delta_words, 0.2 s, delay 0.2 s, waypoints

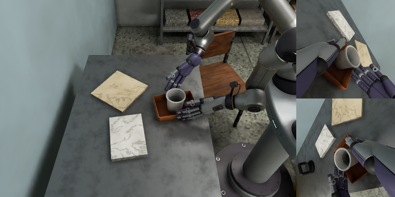R 148 712 703, -1 16 -99, -65 75 13, 34, tips 61 114 82, 33 159 105, 6 172 109, -22 161 105. L 178 750 686, -53 20 82, 72 -41 56, 34, tips 61 -114 82, 33 -159 105, 6 -172 109, -22 -162 104. Camera 1637, -2 75 66, 100 2 0

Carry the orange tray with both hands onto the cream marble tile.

R right 2 up 5 near 6 tipaway 0 close 1t500500500i500500500m500497503r500499502 L left 1 up 3 away 8 cw 1 close 1t499500500i500500500m500503503r500502503
